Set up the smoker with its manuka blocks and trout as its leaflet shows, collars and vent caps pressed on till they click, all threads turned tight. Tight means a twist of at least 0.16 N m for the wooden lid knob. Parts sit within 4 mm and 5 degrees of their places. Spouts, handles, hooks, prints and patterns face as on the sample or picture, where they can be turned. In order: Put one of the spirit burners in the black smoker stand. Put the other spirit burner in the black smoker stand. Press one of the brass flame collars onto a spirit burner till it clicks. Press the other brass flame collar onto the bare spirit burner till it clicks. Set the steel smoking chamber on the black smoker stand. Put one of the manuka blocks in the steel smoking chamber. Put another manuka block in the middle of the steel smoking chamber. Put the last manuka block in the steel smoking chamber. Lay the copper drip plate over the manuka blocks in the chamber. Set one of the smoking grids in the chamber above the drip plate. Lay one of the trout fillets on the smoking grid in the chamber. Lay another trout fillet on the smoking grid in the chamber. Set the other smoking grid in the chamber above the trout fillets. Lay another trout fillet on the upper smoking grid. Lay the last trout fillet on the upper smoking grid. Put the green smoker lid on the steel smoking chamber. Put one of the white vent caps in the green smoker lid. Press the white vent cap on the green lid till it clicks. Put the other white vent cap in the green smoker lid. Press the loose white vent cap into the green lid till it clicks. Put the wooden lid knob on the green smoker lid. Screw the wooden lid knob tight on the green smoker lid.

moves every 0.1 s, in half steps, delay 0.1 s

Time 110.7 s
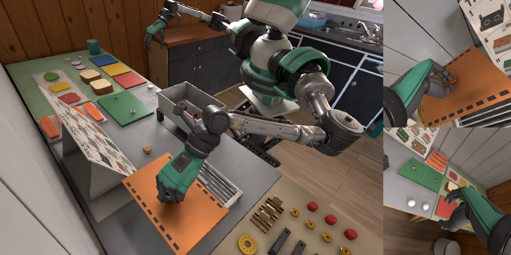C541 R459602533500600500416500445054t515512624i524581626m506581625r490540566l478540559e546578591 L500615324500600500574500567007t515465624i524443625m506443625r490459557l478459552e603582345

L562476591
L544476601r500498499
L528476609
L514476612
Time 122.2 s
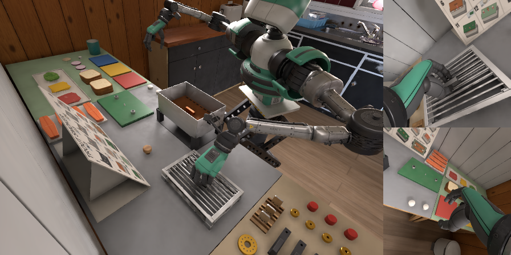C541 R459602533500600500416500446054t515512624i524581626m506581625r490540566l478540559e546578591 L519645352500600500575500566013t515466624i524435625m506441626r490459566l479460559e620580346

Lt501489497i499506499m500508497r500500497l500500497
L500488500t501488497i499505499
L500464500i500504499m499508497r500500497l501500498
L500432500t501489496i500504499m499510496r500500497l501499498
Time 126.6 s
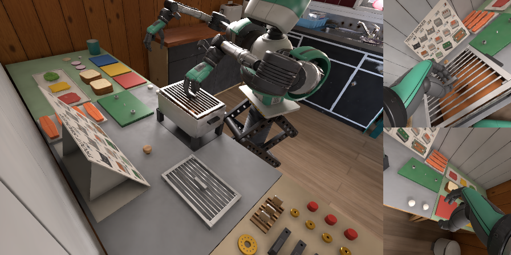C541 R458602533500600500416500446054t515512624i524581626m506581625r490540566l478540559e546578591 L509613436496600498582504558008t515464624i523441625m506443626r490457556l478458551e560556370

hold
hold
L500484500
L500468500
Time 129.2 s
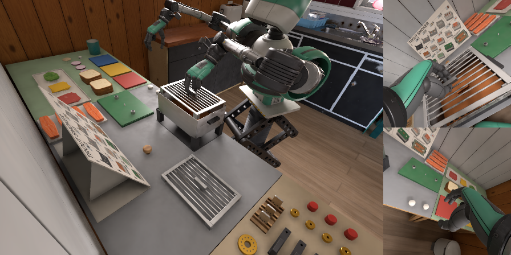C541 R459602533500600500416500446054t515512624i524581626m506581625r490540566l478540559e546578591 L510611436494600497581506558007t514463623i524440625m506442626r490457556l478458551e560555371

hold
L499508498
L499492498
L497478499
L500468500
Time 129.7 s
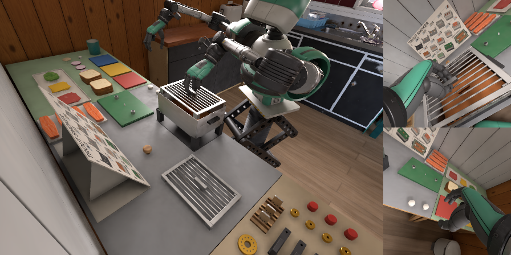C541 R458603533500600500416500446054t515512624i524581626m506581625r490540566l478540559e546578591 L509609436495600497581506558008t515464623i524440625m506443626r490457556l478458551e560554371

L503474501
hold
hold
hold
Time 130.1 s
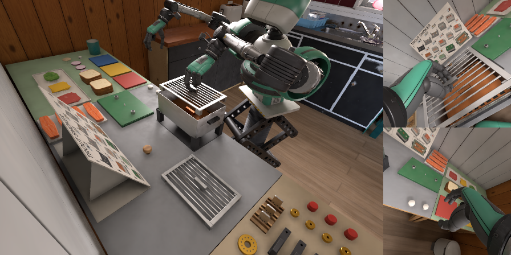C541 R459602533500600500416500446054t515512624i524581626m506581625r490540566l478540559e546578591 L510606436495600497581506558008t516464623i524440625m506443626r490457556l478458551e561553371

hold
Lt500487496m499507497
hold
hold
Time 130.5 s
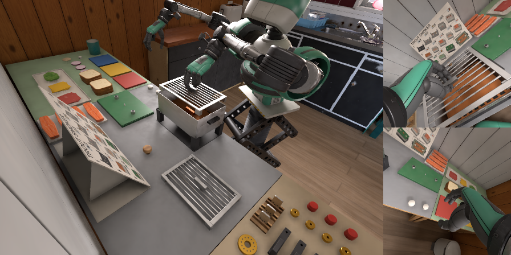C541 R459602533500600500416500446054t515512624i524581626m506581625r490540566l478540559e546578591 L510606436495600497581506558008t516464624i524440625m506443626r490457556l478458551e561553371

L500508500501502502500
L500516500501504502500
L500522500501504502500
L500522500
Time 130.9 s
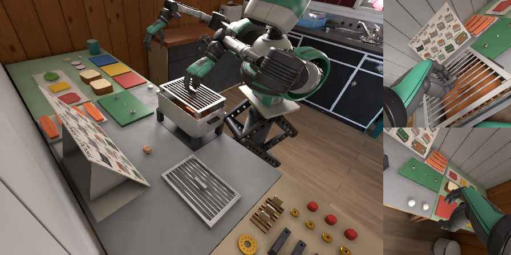C541 R459602533500600500416500446054t515512624i524581626m506581625r490540566l478540559e546578591 L509610436494600498582507557008t515464624i524440625m506443626r490457556l478458551e561555370

L502526499e498502501
L502524499t499487496m500507497e498502501
L501514502
L501506502
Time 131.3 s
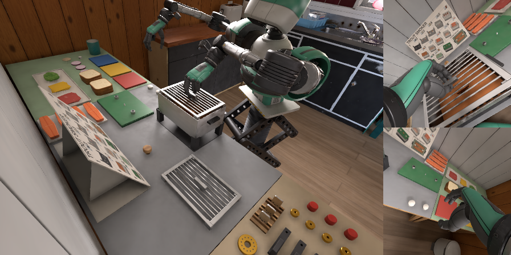C541 R459603533500600500416500446054t515512624i524581626m506581625r490540566l478540559e546578591 L510614436494600498582507557008t515464624i524440625m506442626r490457556l478458551e560556370

hold
hold
hold
L498516501
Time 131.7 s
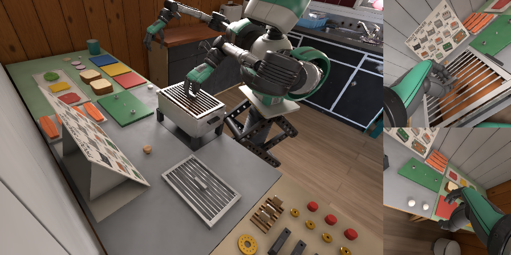C541 R459602533500600500416500446054t515512624i524581626m506581625r490540566l478540559e546578591 L510614436494600498582507557008t515464624i524440625m506442626r490457556l478458551e560556370

L497536502498498501500
L498548501
L500550500
L502550499
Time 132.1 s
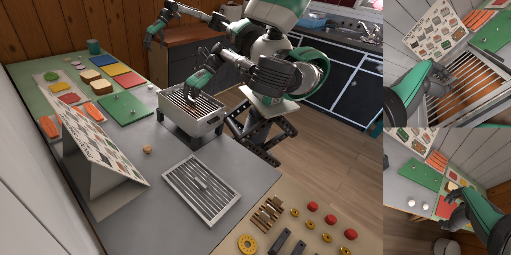C541 R458602533500600500416500446054t515512624i524581626m506581625r490540566l478540559e546578591 L509623436493600497582507557008t515464624i524440625m506442626r490457556l478458551e557560371

L502544499
L500526500
hold
L500502500
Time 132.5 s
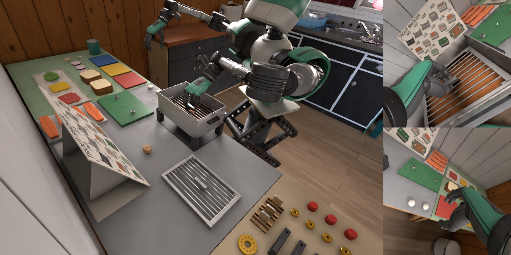C541 R459602533500600500416500446054t515512624i524581626m506581625r490540566l478540559e546578591 L509629436493600497582508557007t515463624i524440625m506442626r490457556l478458551e556563371

L502500499
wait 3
Ri500501500 L500500500t498488495i499504498
Rt500494501i499508501m500504501r500500504l501499501
Rt500486501i499516501m499512502r499502525l502496514
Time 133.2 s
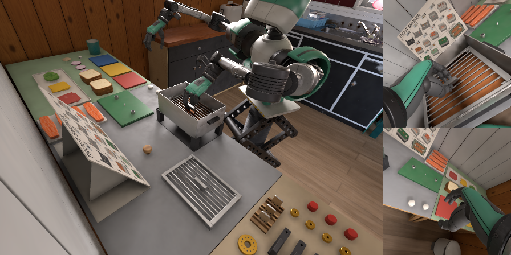C541 R459602533500600500416500446054t515512625i524581626m506581625r490540566l478540559e546578591 L509629436493600497582507557008t515464624i523440625m506442626r490457556l478458551e556563371

Rt500479499i498520499m498520501r496527550l499509538
Rt500482497i498516497m498520499r496553550l493541546
Rr498562527l490563528
Rt500495499r501537505l492552505
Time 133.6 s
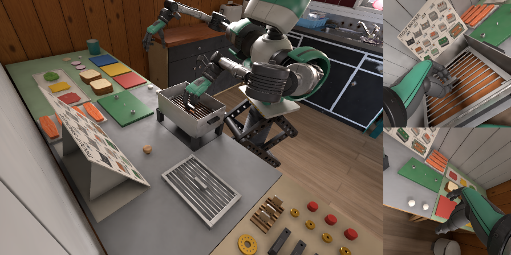C541 R459602533500600500416500446096t515490623i521605624m504605625r486588624l473576610e546578591 L509629436493600497582507557008t514464623i523440624m506442626r490457556l478458551e556563371

Rr501519497l499528493
Rl501510495
hold
Rt500505501i500489501m500494500r500493500l501496502 L500498500t499494498i500502499m500504498
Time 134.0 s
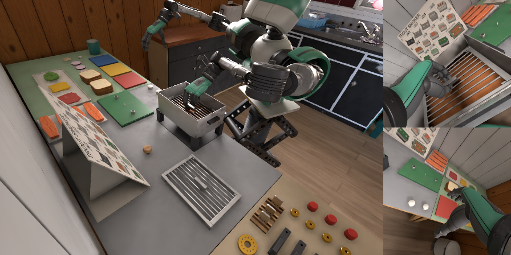C541 R459602533500600500416500446096t515488623i521606624m504606625r487606621l471603603e546578591 L509629436493600497582507557008t514464623i523440624m506442626r490457556l478458551e556563371

Rt500511501i500484501m500488500r500487500l501493504 L500494500t500499500i500501500m500501500e503488501
Rt500515501i500485501m500488500r500487500l500489505 L500492500t500501500i500499500m500499500e503488501
Rt500514500i500487500m500488500r500488500l500489504 L500492500t500501500i500498500m500498500
R498514504500506500500t500513500i500493500m500488500r500488500l500490502 L502484499t500502500i500497500m500498500
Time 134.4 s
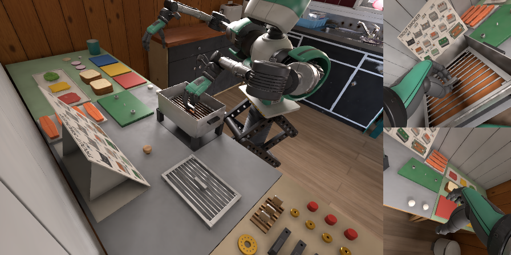C541 R459602533500600500416500446076t515501624i521589625m504594625r487593621l472593608e546578591 L509628436493600497582508557011t514466624i523439625m506441626r490457556l478458551e556561372

R492532509500516500500t500506500i500494500m500489500r500495500 L501462497t500502500i500497500m500497500
R487560517500530500500t500506500m500495500r500495500l500497500 L503444482500504500500t500505500i500496500m500493499r500500503l501502502
R483582523498542501500t500505500i500497500m500499500l500499500 L506434455501508497500t500505500r500501504l500501503
R481596527497548499500t501519498i500490499m500497499 L510442425501512497500i500499501r501503504l501502505
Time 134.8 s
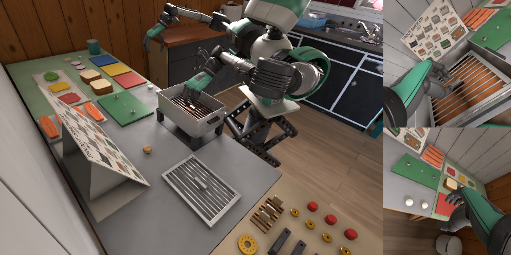C541 R456611536500600500409500459056t515511624i521581625m504583625r487584621l472584609e548578592 L509619434493600497583508556019t514469624i523435624m506436626r490458558l478459552e562558367

R479600528497550499500t500503500i500498500m500499500 L512464403501516497500i500500501m500499500r500501505l500501504e605508421
R479600528498548501500t500496500i500503500m500499500 L514480395501520497500t501501501r500501505e618520425
R479600528498548501500 L514486393501520497500r500500504l500500502e624530436
R480588525498544501500 L514486393501520497500
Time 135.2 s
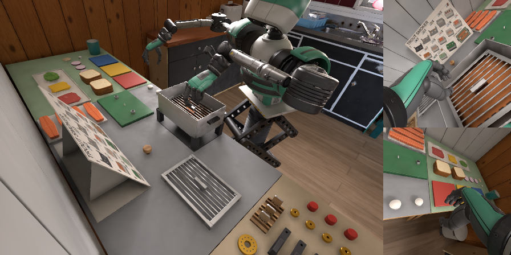C541 R452632542500600498400500493050t515515624i521580625m504582625r487582621l472584609e547580591 L512612414495600498589505545023t515472624i523434625m506433625r490460564l478460557e586562351

R484568521498534501500 L513484391499518498500r500500502l500500502
R491542512498522501500 L513484391499518498500r500500501
R496516505 L513486391501518497500l501500501
L515486390501520497500
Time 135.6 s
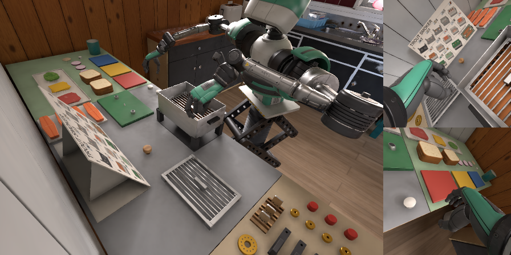C541 R449645546499600496401500515054t515513624i521581625m504582625r487582621l472584609e545582590 L514609391496600499594504533024t515472625i523434625m506433625r490460566l478460559e609571346

L513486391499520498500i500499500
L514486393499520498500
L514486393500520496500
L514484393500518496500
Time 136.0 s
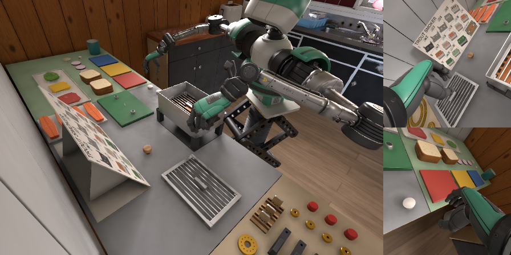C541 R449645546499600496401500515054t515513624i521581625m504582625r487582621l472584609e545582590 L517606368498600500598502519024t515472625i523433625m506433625r490460566l479460559e623577346

L513484394499518498500
L511486406499516498500
L509490428499514498500
R501500502 L505494456
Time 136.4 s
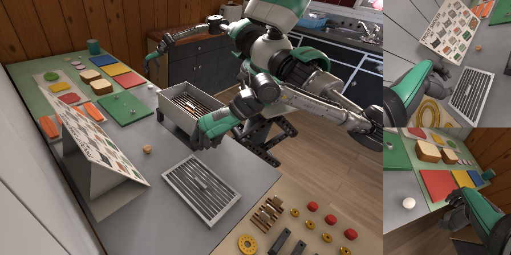C541 R449645545499600496401500515054t515513624i521581625m504582625r487582621l472584609e545582590 L520603348500600501600500507024t515472625i523433625m506433625r490460566l479460559e625578347

L502498483500504500500
L501498497
hold
hold
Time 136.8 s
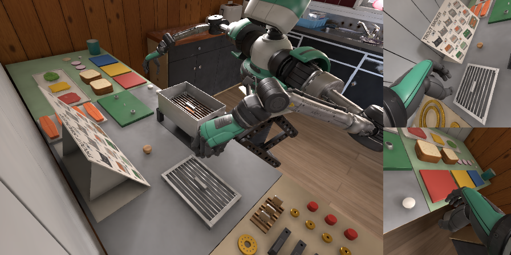C541 R449645546499600496401500515054t515513624i521581625m504582625r487582621l472584609e545582590 L520603344500600501600499504024t515472625i523433625m506433625r490460566l479460559e625578347

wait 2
B501496505
B502489515
B503481527
B504474538
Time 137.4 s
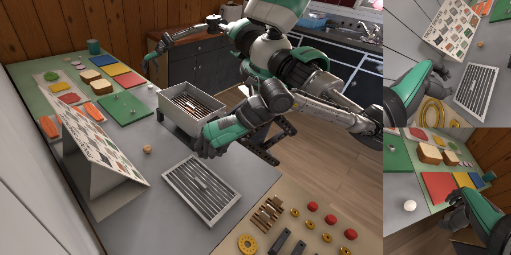C541 R445645542499600496401499511054t515513624i521581625m504582625r487582621l472584609e538582591 L524603343500600501600500508024t515472625i523433625m506433625r490460566l479460559e629578351

R498502504500500500500 B505467547
B507460556
B508455564
B510451571
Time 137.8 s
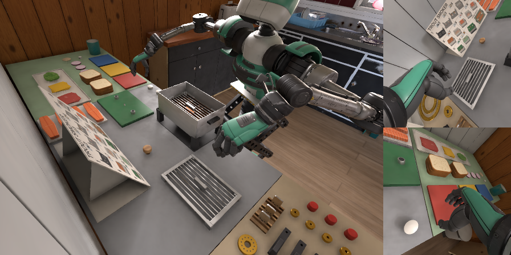C541 R428645531499600496400499495054t515513624i521581625m504582625r487582621l472584609e513582593 L538603347500600501597500524024t515472625i523433625m506433625r490460566l479460559e640578371

B511448576
B511445580
B511444582
B512443583
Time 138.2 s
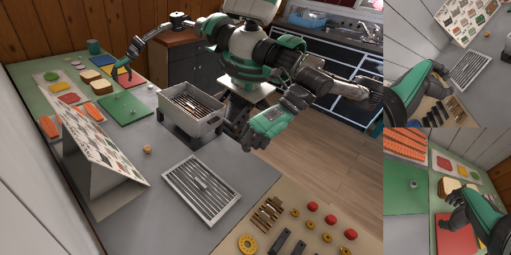C541 R406645506501600496405499469054t515513624i521581625m504582625r487582621l472584609e476582589 L559602356500600501588500548024t515472625i523433625m506433625r490460566l479460559e651578401

B512444581
B511446579
B510449574
B509453569
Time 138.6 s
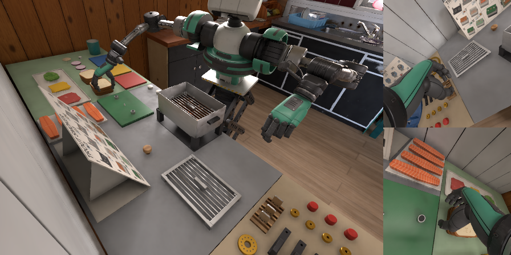C541 R393645483502600496413500451054t515513624i521581625m504582625r487582621l472584609e441582576 L573602367500600501576500565024t515472625i523433625m506433625r490460566l479460559e654578434

B508458561
B506463553
B505469543
B504477533
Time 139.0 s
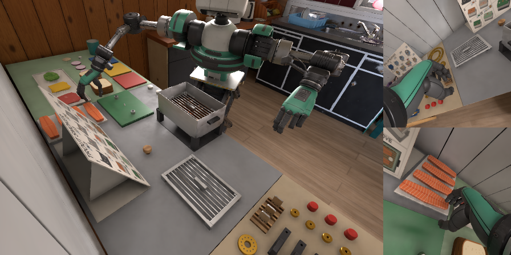C541 R386645461502600497422500437054t515513624i521581625m504582625r487582621l472584609e419582563 L583602378500600501564500577024t515472625i523433625m506433625r490460566l479460559e652578456

B503485522
B501493512
L506502499500500500500
hold
